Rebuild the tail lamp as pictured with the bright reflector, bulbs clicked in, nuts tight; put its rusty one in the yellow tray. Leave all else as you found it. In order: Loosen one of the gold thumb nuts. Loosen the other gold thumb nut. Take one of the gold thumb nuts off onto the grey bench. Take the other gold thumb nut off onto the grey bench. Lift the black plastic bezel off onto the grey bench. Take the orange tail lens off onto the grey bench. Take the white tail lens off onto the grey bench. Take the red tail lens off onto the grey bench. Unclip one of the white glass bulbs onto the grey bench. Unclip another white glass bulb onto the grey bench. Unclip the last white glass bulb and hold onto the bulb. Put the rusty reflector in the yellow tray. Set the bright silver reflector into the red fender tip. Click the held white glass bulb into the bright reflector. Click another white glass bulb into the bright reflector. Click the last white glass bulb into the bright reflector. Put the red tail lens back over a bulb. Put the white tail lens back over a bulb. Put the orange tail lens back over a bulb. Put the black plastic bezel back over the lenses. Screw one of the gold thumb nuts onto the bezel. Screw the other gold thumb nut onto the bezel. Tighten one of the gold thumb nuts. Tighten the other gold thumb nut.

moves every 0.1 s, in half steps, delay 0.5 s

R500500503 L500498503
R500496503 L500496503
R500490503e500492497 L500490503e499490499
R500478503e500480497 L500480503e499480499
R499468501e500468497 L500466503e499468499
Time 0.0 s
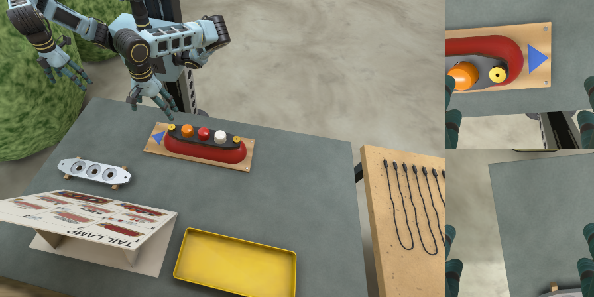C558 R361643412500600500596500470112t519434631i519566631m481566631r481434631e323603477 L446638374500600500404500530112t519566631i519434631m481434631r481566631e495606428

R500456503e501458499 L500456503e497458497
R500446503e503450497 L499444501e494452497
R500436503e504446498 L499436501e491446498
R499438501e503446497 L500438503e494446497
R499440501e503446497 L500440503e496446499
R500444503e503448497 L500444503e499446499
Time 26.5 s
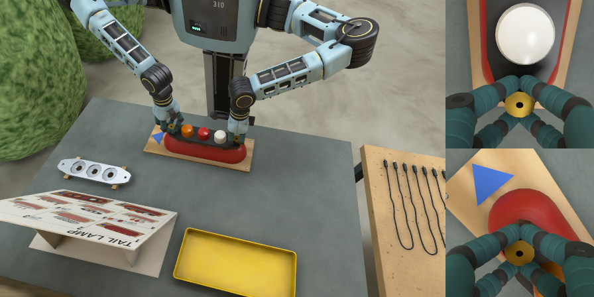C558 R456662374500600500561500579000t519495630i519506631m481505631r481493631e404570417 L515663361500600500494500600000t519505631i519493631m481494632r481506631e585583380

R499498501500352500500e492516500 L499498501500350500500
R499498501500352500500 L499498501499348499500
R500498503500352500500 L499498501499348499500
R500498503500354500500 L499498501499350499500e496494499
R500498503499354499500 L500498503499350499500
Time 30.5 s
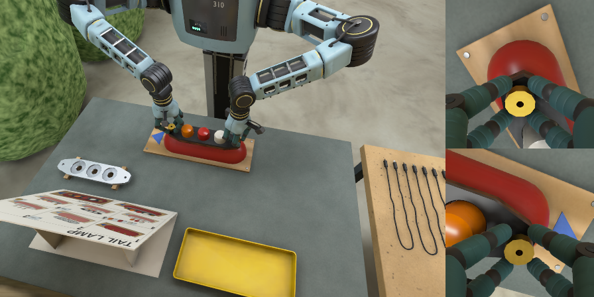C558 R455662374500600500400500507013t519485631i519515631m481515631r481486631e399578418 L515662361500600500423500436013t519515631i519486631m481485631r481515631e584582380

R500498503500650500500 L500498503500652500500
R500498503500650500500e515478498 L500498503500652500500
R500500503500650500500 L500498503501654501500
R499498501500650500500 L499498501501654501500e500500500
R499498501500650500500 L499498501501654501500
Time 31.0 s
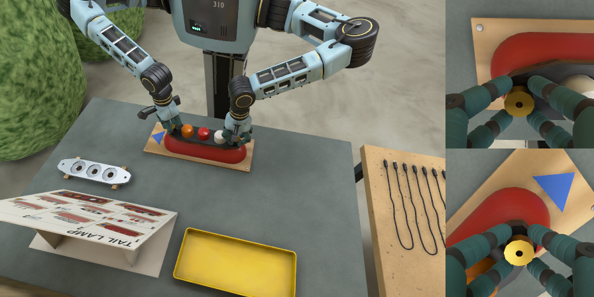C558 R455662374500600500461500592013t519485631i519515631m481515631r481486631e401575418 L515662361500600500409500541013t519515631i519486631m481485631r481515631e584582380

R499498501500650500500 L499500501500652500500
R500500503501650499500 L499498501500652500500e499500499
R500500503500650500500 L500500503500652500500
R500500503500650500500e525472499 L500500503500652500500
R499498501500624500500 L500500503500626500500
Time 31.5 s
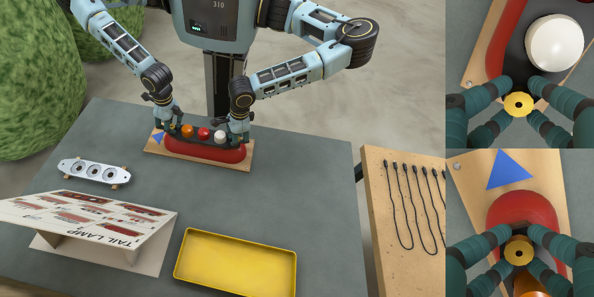C558 R455662374500600499563500578013t519485631i519515631m481515631r481486631e404570417 L515662361500600500497500600013t519515631i519486631m481486631r481515631e585583380

R499498501500578500500 L500498503500580500500
hold
R499500504500512500500
hold
hold
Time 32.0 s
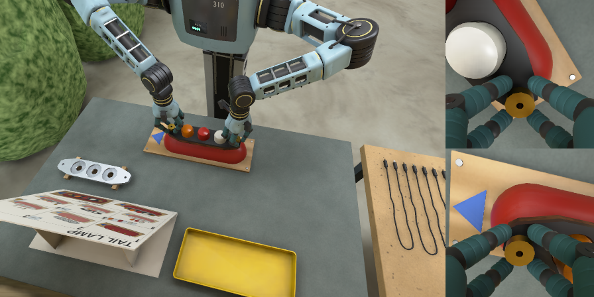C558 R455662374500600500599500483013t519485631i519515631m481515631r481486631e408565417 L515662361500600500586500551013t519515631i519486631m481486631r481515631e585583380

R499498501
Rt500505500i500495500m500494500r500505500 Lt500495500i500506500m500505500r500495500
R499498501500496500500 L500500500500496500500
R499500501500490500500t500505500i500495500r500506500 L500500500500490500500t500494500m500505500r500495500
R499500501500476500500t500505500i500495500m500494500r500506500 L500500503500476500500t500494500i500506500m500505500r500495500
R500500503500458500500t500505500i500495500m500494500r500506500 L500500503500456500500t500494500i500506500m500505500r500495500
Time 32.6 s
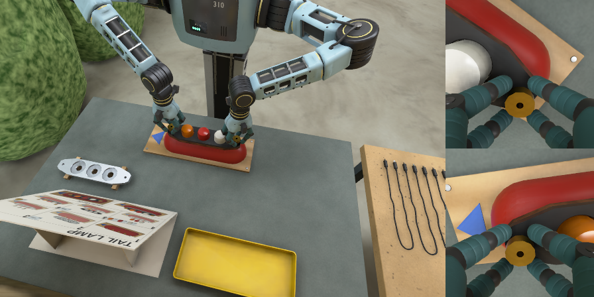C558 R455662374500600500594500467013t519485631i519515631m481515631r481486631e409564417 L515662361500600500593500536013t519515631i519486631m481486631r481515631e585583380

R500500503500422500500t500505500i500495500 L500500503500422500500i500501500m500506500r500495500e496494499
R500500503500388500500t500503499i500495498m500495498r500505498 L499498501500388500500t500497498i500505497m500505497r500496498
R500498503500366500500t500508496i500487494m500487494r500514494 L499498501500364500500t500490495i500514493m500513493r500488494
R499500501500356500500t500512494i500480490m500481490r500521489 L499498501500354500500t500486493i500522489m500520489r500481490
R499498501500354500500t499513493i500479489m500480489r500522488 L500498503499350499500t500485493i500522489m500520489r500481490e499498499
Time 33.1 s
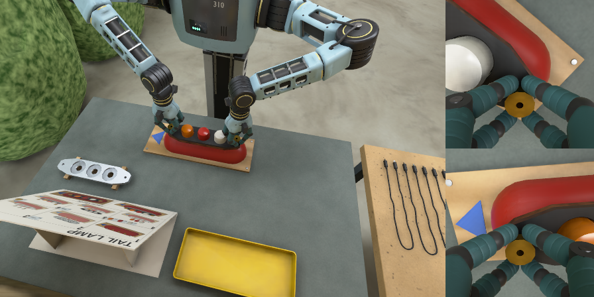C558 R455662374500600500598500479000t519492631i519509631m481508632r481493632e409565417 L515662361500600500588500547000t519507632i519492632m481491632r481508631e585583380

R499498501500352500500i500480489 L500498503499350499500
R497498503499352499500 L500498503499350499500m500517491
R500498503499352499500e489518501 L500498503500350500500t499488494e497494500
R500498503500352500500 L500498503500350500500
R500498503499352501500 L500498503499350499500
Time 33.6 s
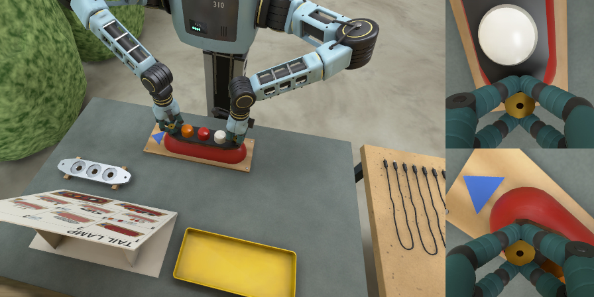C558 R456662374500600500576500565000t519496630i519507631m481505631r481494632e404570417 L515662361500600500515500599000t519505631i519495631m481496630r481503629e585583380

R499498501500352500500 L499498501499350499500
R497498503500352500500 L499498501499350499500t499489494i500516490m500516491r500487492e494496497
R499498501499352499500t500509495 L499498501499350499500t499488493i500518489m500517490r500485491
R500498503499352499500 L499498501500350500500
R499498501499354499500e494512500 L499498501500350500500t499488494
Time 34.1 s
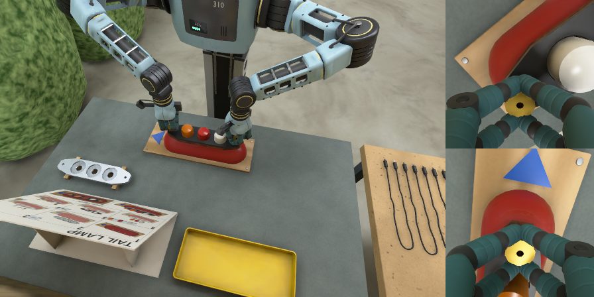C558 R456662374500600500480500598000t519496630i519507631m481505631r481494632e402574417 L515662361500600500419500559000t520504631i519497631m481496630r481502629e585582380

R499498501500354500500 L499498501499350499500i500518490
R499498501499352501500 L500498503499350499500e496492499
R499498501500352500500 L500498503499350499500
R499498501499352499500 L500498503500348500500
R499498501500352500500 L500498503500348500500
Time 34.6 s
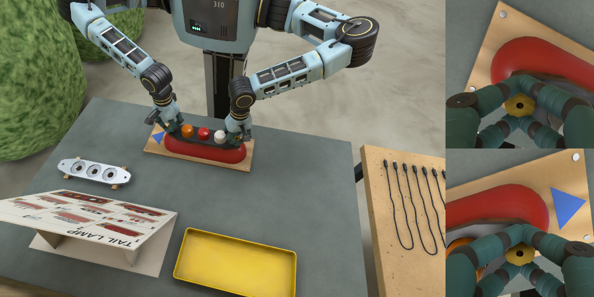C558 R456662374500600500404500529000t519498629i519506631m481505631r481494632e399578418 L515662361500600501410500456000t520504630i519497631m481496630r481502629e585582380

R499498501500352500500e496510502 L500498503500350500500e496496499
R499498501500352500500 L500498503500350500500
R497498503500352500500 L500498503500350500500
R497498503500352500500 L500498503500350500500e496494499
R499498501500352500500 L500498503500350500500
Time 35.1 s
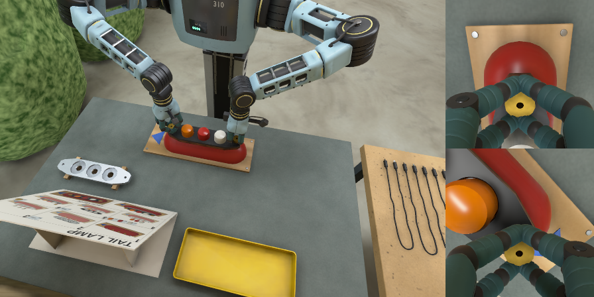C558 R455662374500600500429500430000t519498629i519505631m481505631r481494632e398581418 L515662361500600500498500400000t520504631i519497631m481496630r481502629e584582380

R499498501500360500500 L500498503500358500500m500518490
R499498501500400500500e500500500 L500498503500398500500
L500498503500444500500
R499498501500480500500
Lt499490495i500516491m500515492r500488494
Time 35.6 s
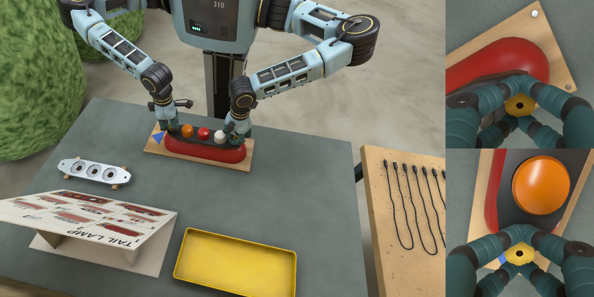C558 R456662374500600500528500404000t519498629i519505631m481505631r481494632e397583418 L515662361500600500587500452000t520504631i519497631m481495630r481502629e584580380

hold
Lt499489494i500518490m500517491r500486492
R499498501500506500500t499507497i500484492m500483491r500518490 L500498503500506500500t499491495i500515491m500515492r500488493
R497500503500516500500t499499500i500494496m500493495r500508495 L500498503500514500500t499499498i500505496m500505496r500497497
R497500503499544499500t499490502i500505500m500505499r500496499 L500498503500542500500t499508501i500493500m500494500r500508501
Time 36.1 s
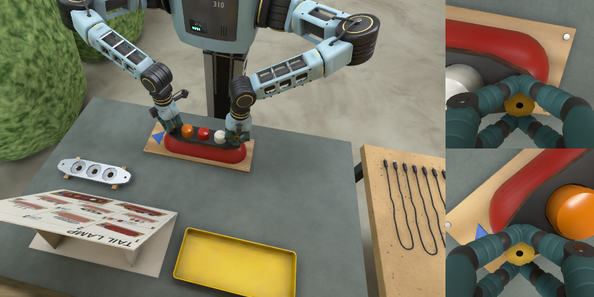C558 R456662374500600500567500425000t519498629i519505631m481505631r481494632e398583418 L515662361500600500600500495000t520503630i519496631m481496630r481502629e584580380

R497500503500586500500t499487502i500510501m500509500r500492500 L500498503500582500500t499512502i500489501m500489501r500512502e496498499
R497498503500624500500t499487502i500512501r500492500 L500496503500618500500t499512502i500488501m500488502r500513502
R499498501500644500500t500492501i500511501m500507500r500493500 L497498503499636499500i500490501m500489502r500511502
R499498501500650500500t500498500i500508500m500503500e504490498 L499498501499642499500t500502500i500496500m500492501r500504501
R500500503500652500500i500501500r500499500 L499500501500644500500i500500499m500498500
R500500503500652500500i500498500 L500500503500644500500i500502500m500502500r500499500
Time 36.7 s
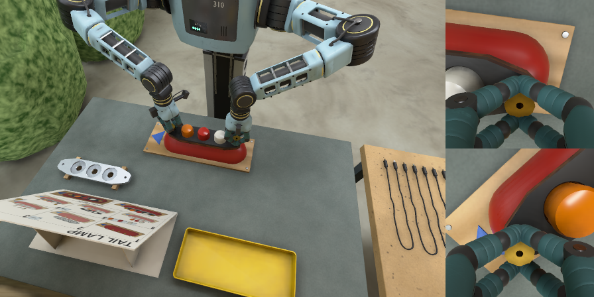C558 R456662374500600500555500417000t519494630i519506630m481507631r481493631e397583418 L515662361500600500598500481000t519506630i519494630m481495630r481505629e584581380

R500500503500652500500t500501500 L500498503500644500500e500498500
R500498503500652500500e506486500 L500498503500644500500
R500498503499652499500 L500498503500644500500
R500498503500652500500 L499498501500644500500r500499500
R500500503500652500500 L500498503500644500500
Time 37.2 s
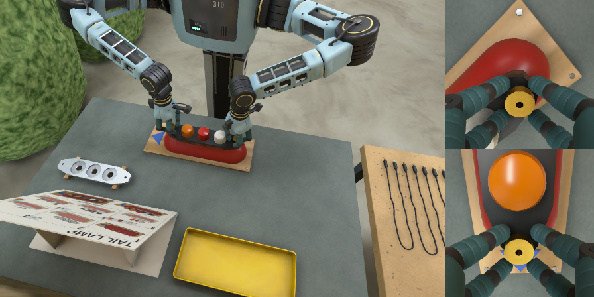C558 R455662374500600500457500410017t518484631i519517631m481515631r481485631e398581418 L515662361500600500539500408015t519515631i519484631m481482632r481516632e584581380

R499498501500652500500e510484498 L499498501499644501500e499502499
R499498501500652500500 L500500503499644501500
R500498503500652500500 L500500503500644500500
R500498503500652500500 L500500503500644500500
R500500503500652500500 L500498503500644500500e499502499
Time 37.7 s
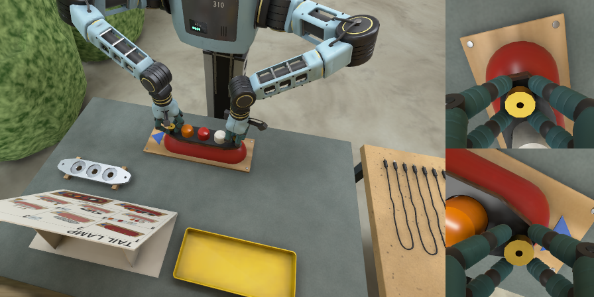C558 R455662374501600500400501498013t518485631i519515631m481515631r481486631e399579418 L515662361500600500440500420013t519515631i519485631m481485632r481515631e584582380

R500500503500652500500 L499498501500644500500
R500498503500652500500e515478498 L499498501500644500500
R499498501500652500500 L500498503500644500500
R499498501501654499500 L500498503501642501500e500500500
R499500501501652499500 L500498503501644501500
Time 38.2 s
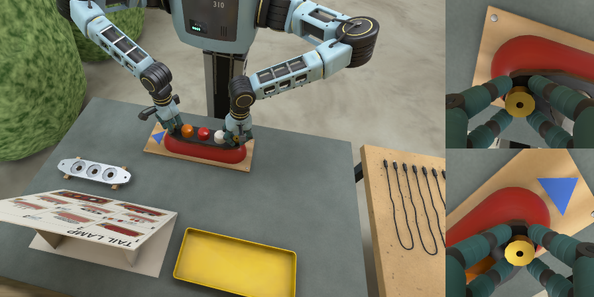C558 R455662374500600500453501588013t518485631i519515631m481515631r481486631e401575418 L515662361500600500401500513013t519515631i519485631m481485632r481515631e585582380

R500500503501626499500 L499500501500618500500
R499500501500578500500 L499500501500574500500
R500498503500536500500 L500500503500534500500
L500498503
hold
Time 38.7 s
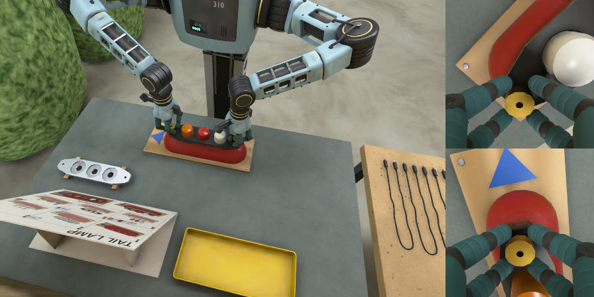C558 R455662374500600500558500581013t518485631i519515631m481515631r481486631e403571418 L515662361500600500461500592013t519515631i519485631m481485632r481515631e585582380

hold
R499500501500496500500t500505500i500495500m500495500r500505500 L500500503500496500500t500494500i500506500m500506500r500494500
R499500501500490500500 L500500503500490500500
R499500501500476500500t500505500i500495500r500505500 L500500503500476500500t500494500i500506500m500506500r500494500
R500498503500456500500t500505500i500495500m500495500r500505500 L499498501500458500500t500494500i500506500m500506500r500494500
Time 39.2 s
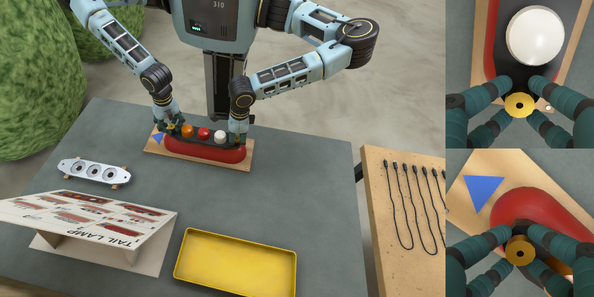C558 R455662374500600500588500547013t518485631i519515631m481515631r481486631e404569417 L515662361500600500503500600013t519515631i519485631m481485632r481515631e585583380

R500498503500422500500t500505500i500495500m500495500r500505500 L499498501500424500500t500498499i500502499m500502499r500498499e496492499
R500500503500388500500t500505500i500495500r500505500 L500498503500392500500t500496498i500507497m500507497r500493497
R500500503500366500500t500502499i500497499m500498499r500503499e490518499 L500500503499372499500t500493496i500511494m500512494r500489494
R499500504499354501500t500504497i500492496m500494496r500508496 L500498503499362499500t500490495i500515492m500516492r500485492
R499500504499352501500t500507496i500487493m500488494r500513493 L500498503499360499500i500513494
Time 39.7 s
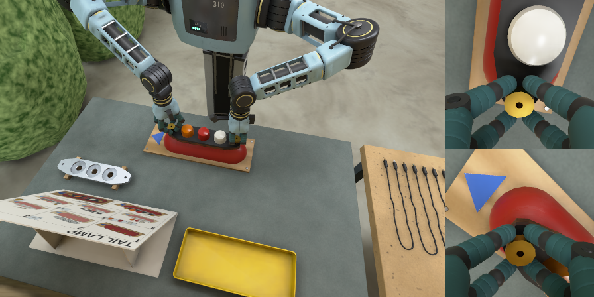C558 R455662373500600500584500554004t518490631i519511631m481510631r481490631e404570417 L515662361500600500495500600003t519509632i519490632m481491632r481509632e585583380

R499498504500350500500t500509495i500485492m500486493r500515492 L500498503500360500500i500513494r500488494
R499498501500352500500t500508496m500487494r500514493 L500496503500360500500e496498499
R499498501500352500500 L500496503500358500500
R499498501499352499500e496514499 L499496501499358499500
R499498501499350499500 L499498501499360499500
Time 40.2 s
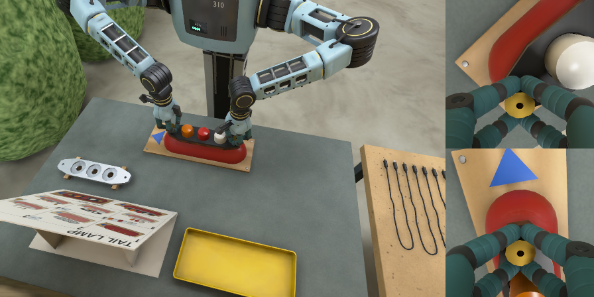C558 R455662374500600500515500599000t519494630i519507631m481507630r481493631e402574417 L515662361500600500424500565000t519506630i519494630m481494631r481505630e585582380

R499498501499350499500 L499498501499360499500e494496497
R499498501500350500500 L500498503499360499500
R499498501500352500500 L500498503500358500500
R499498501500352500500 L500498503500358500500e496494499
R499498501499352499500 L500498503500358500500
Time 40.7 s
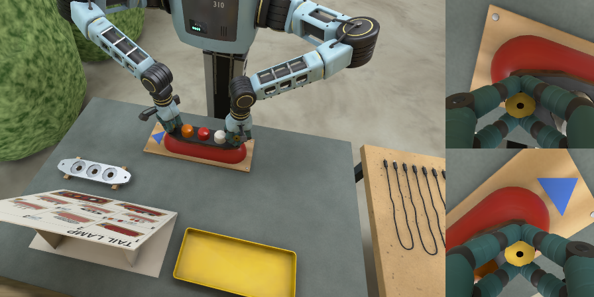C558 R456662374500600500420500560000t519495630i519507630m481505630r481494631e400577418 L515662361500600500405500469000t519506630i519495630m481494631r481505630e585582380

R500498503500350500500 L499498501500360500500
R500498503500350500500e497508500 L499498501500360500500
R500498503500350500500 L500498503500360500500
R500500503500352500500i500487494 L500498503500360500500e496496499
R500498503500352500500 L500498503500358500500
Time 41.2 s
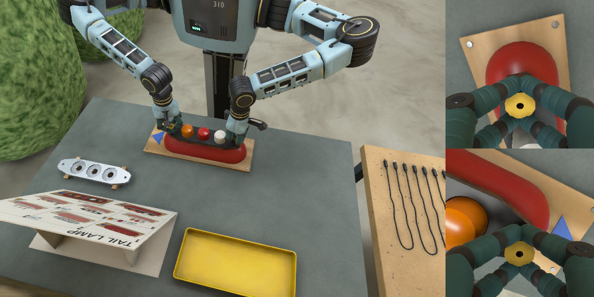C558 R455662374500600500410500457000t519495630i519506630m481505630r481494631e398581418 L515662361500600500477500403000t519506630i519495630m481494631r481505630e584581380

R499496501500352500500 L499494501500358500500
R499494501500358500500e496504502 L500492503500366500500e494490500
R497494503500398500500 L500494503500406500500e497492500
L500496503500448500500
R500498503500480500500
